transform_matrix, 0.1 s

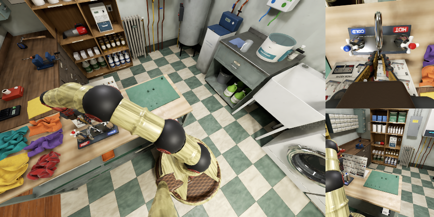R 520 548 148, -1 -1 -100, -7 100 -1, 12. Base. Camera 39 174 860, 46 -19 -86, -38 -93 1
matrix: -0.998 -0.065 -0.008 0.520 -0.065 0.998 -0.012 0.548 0.009 -0.011 -1.000 0.148; gripper: 0.012
base: 0.000 0.000 0.000

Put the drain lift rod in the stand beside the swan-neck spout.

matrix: -0.998 -0.065 -0.006 0.519 -0.065 0.998 -0.013 0.548 0.007 -0.013 -1.000 0.133; gripper: 0.007
